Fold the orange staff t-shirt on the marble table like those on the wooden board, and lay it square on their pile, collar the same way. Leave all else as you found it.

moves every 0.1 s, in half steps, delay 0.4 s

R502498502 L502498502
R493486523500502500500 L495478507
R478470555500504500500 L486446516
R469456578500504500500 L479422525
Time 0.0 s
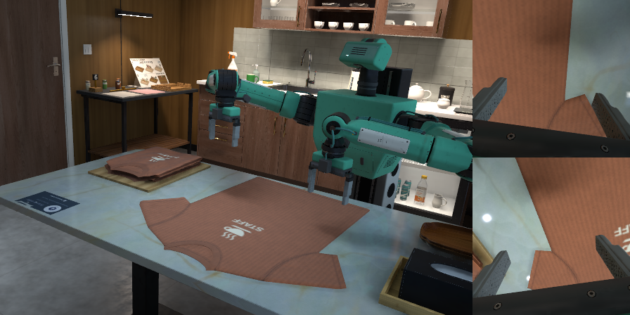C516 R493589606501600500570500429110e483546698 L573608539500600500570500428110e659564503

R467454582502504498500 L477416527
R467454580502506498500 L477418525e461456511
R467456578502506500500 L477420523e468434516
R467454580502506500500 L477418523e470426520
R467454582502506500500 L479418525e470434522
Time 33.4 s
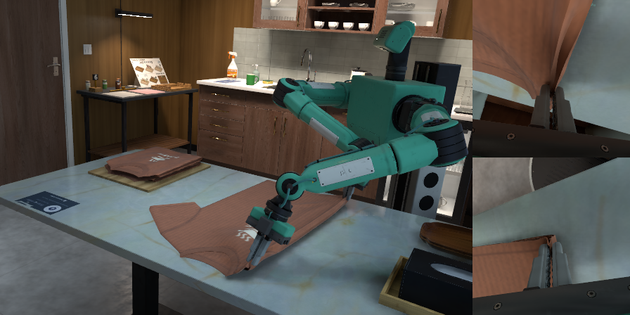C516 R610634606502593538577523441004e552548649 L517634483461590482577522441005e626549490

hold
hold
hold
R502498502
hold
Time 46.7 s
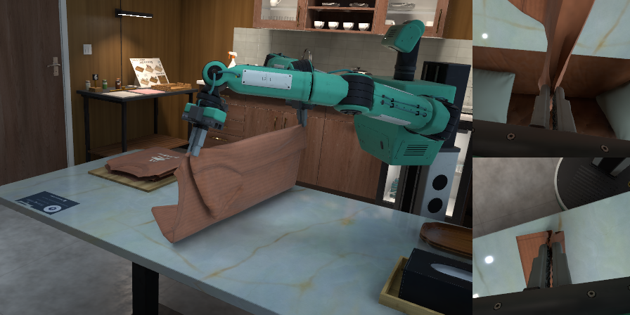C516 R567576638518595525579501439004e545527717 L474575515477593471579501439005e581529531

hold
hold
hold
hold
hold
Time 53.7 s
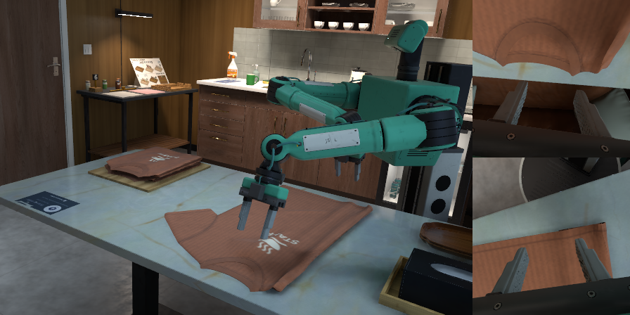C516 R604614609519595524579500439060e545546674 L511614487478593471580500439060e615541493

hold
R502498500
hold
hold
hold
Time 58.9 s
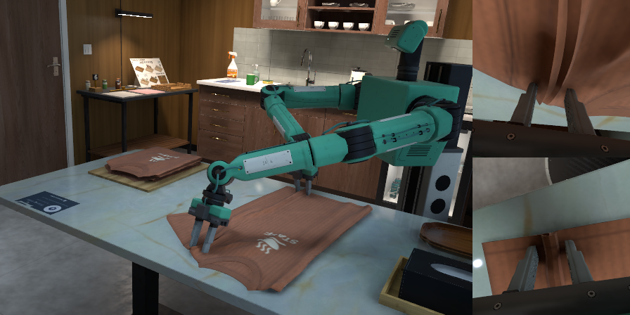C516 R574640629519595524579500439029e542559702 L481640508477593470579500439030e584561523

R510502497 L509504495e498506504
R510502497500500500493 L510502497500500500494
R508504497 L510504497
R508502497502500500494 L508504497500500500494
R508502497500500498494 L508504497500500498494
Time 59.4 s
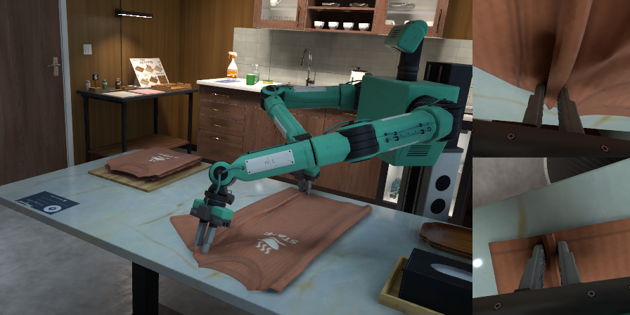C516 R576640628518595524579500439018e542559700 L483640507477593470579500439018e585560521

R506504499 L508504497
R506504499500500500500 L508504497
hold
L506504497500500500490
hold
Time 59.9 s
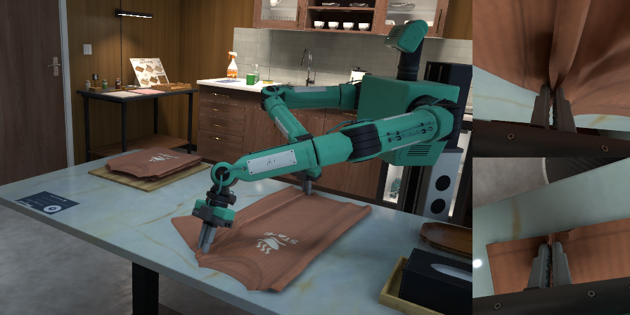C516 R577640627519595524579500439004e542560699 L484640506477593470579500439006e586559519

hold
hold
hold
hold
R508490499 L508488497
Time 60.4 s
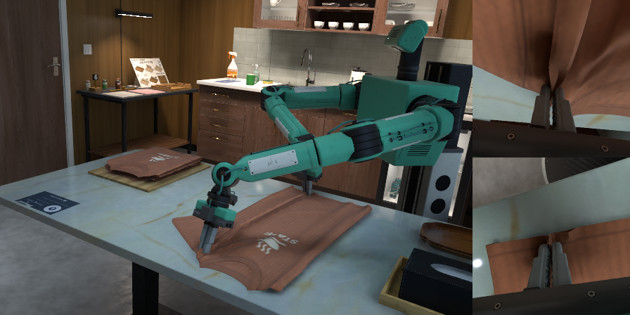C516 R578640627518595524579500439004e542560698 L485640505477593470579500439005e587559519

R513474494 L513474492
R519464488 L519462488
R524460485 L524458485
R530458482 L528454483
R532454480 L532454480e523470471
R536452478 L534450478
R537450475 L537448475
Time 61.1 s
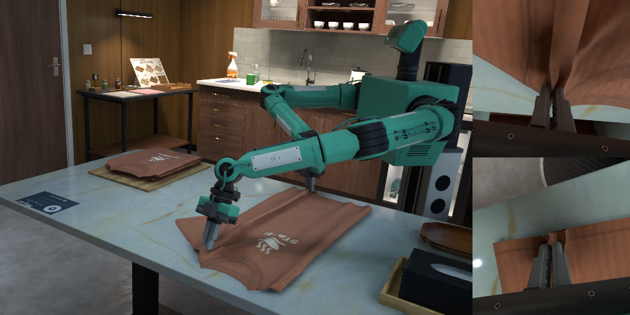C516 R581634624519595525579500439004e542557696 L488634503477593470579500439005e591555513

R539446473 L541446473
R541446473 L541444473
R543446473 L543442473
R543444471 L543442473e539470473
R545442469e511466456 L543442471
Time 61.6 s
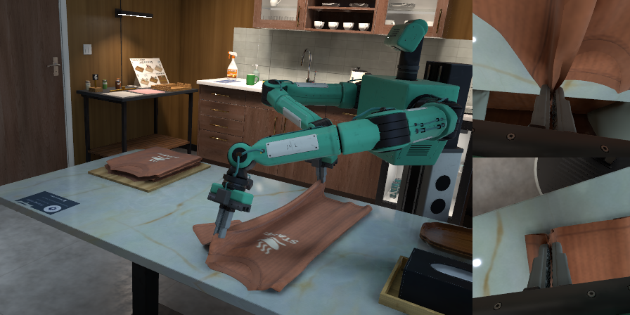C516 R590621617518595525579500439004e543551687 L497621496477593470579500439005e601546503

R545444471 L545442471
R545444471 L545442471
R543446471 L543442473
R541448473 L541446473e536482482
R541448473500500498500 L539448473e536482484
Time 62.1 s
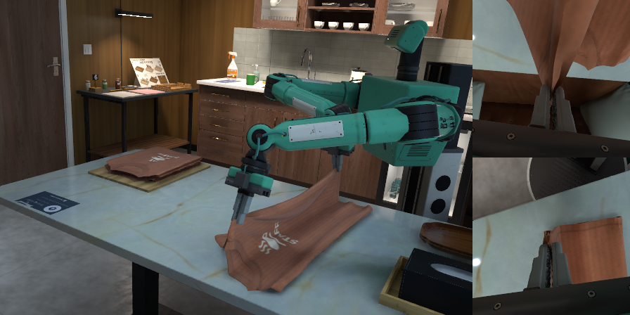C516 R601606609518595525580501439004e545542675 L508606487477593470579500439005e613539494

R539450475 L537450475e535486486
R536454478 L538454477e531488488
R534458478 L534454480
R532460480 L532458480
R528466483 L526464483
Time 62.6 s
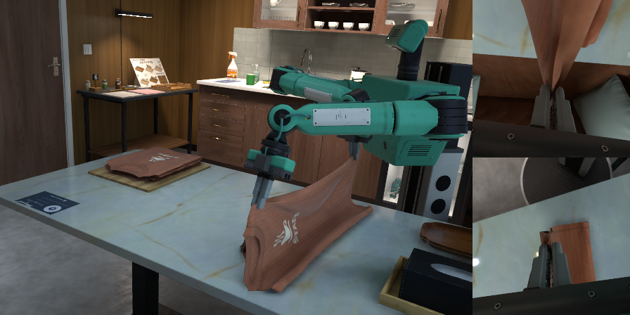C516 R612592601519595525580500439004e550535664 L519592479477593470579500439005e625534488

R523472487 L522470485
R513484494 L513482494
hold
R500498502
L500496502
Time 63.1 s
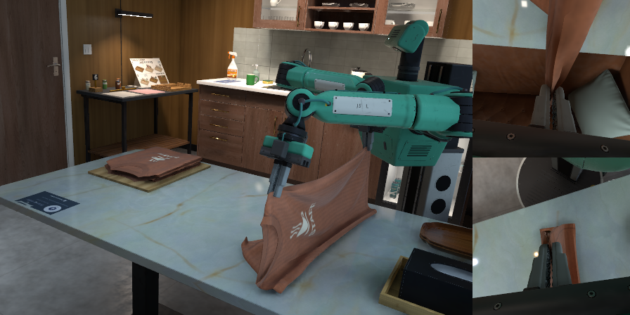C516 R619583595519595525579500439004e554530657 L526583473477593470579500439005e633532486

hold
hold
R504498502 L504496502
L504496500
hold
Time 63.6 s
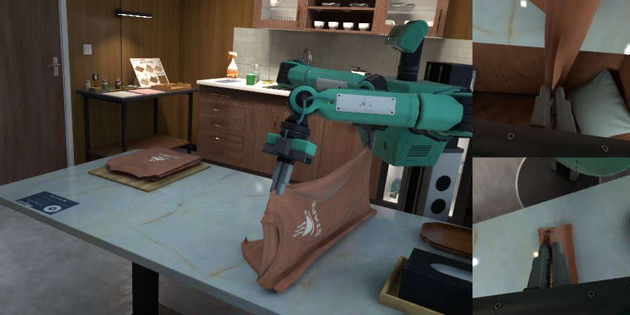C516 R620582595519595525579500439004e555530656 L527582473477593470579500439005e633531485

hold
hold
hold
hold
hold
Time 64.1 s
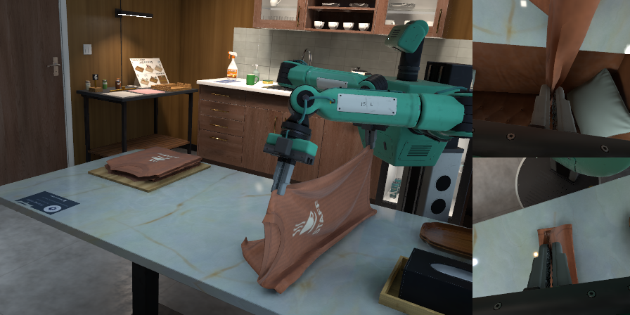C516 R620582595519595525579500439004e555530656 L527582472477593470579500439005e634532485

hold
hold
hold
hold
hold
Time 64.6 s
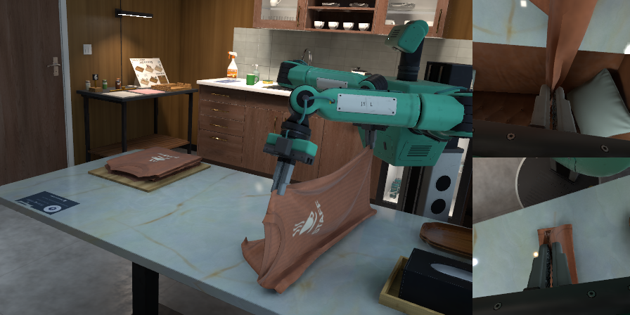C516 R620582595519595525579500439004e555530656 L527582472477593470579500439005e634532485

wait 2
R495506509 L495504509
R487514514 L487514514
R482520518 L480520516
R480522518 L480520518
R478524521 L478522521
R478526521 L478524521
R477530523498500500500 L476528521
R475532523 L474530521e462502517
R473534523498500498500 L473532523e462506517
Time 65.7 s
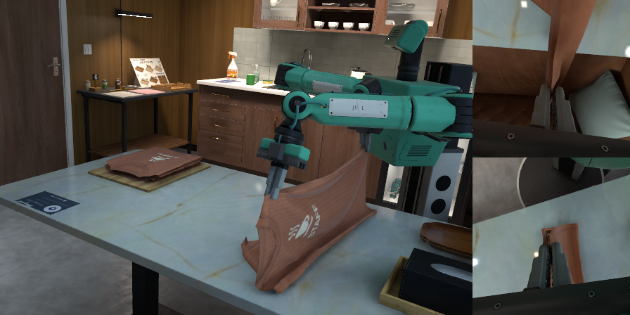C516 R616587598519595525579500439004e552533661 L522587476477593470579500439005e628533487

R471534526 L471530526e460514517
R469536526498500498500 L471534526498500500500e460516519
R471538526498500496500 L471536526e456516521
R469538528498500496500 L469536526498500500500e454518523
R469538528498500496500 L469536526e451518526
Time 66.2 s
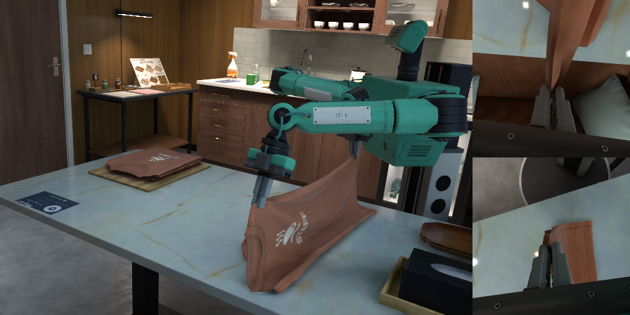C516 R609595603520595524579499439004e548538668 L516595481477593470579500439005e622534490

R467540528496500496500 L467536528498500498500
R467540528495500495500e490526550 L467536528496500498500
R465540530495500495500 L467538528
R465538530495500495500 L467538528496500498500
R467538528495500493500 L467534528
